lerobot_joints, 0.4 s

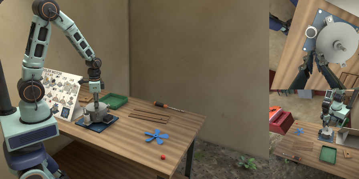R joints 4 14 9 134 -5 32 37, 361 28 131, 0 0 -100, 46 89 0, 9. Torso joints 393. Base. Camera -111 -1040 742, 52 76 -39, 82 -57 0
{"j1.pos": 3.9, "j2.pos": 13.8, "j3.pos": 9.5, "j4.pos": 134.3, "j5.pos": -4.5, "j6.pos": 32.2, "j7.pos": 36.8, "grip.pos": 7, "t1.pos": 393.2, "forward.pos": 0.0, "left.pos": 0.0, "turn_left.pos": 0.0}

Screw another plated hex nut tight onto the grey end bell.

{"j1.pos": -5.8, "j2.pos": 13.4, "j3.pos": -1.0, "j4.pos": 134.7, "j5.pos": 0.2, "j6.pos": 31.6, "j7.pos": 83.8, "grip.pos": 5, "t1.pos": 393.2, "forward.pos": 0.0, "left.pos": 0.0, "turn_left.pos": 0.0}
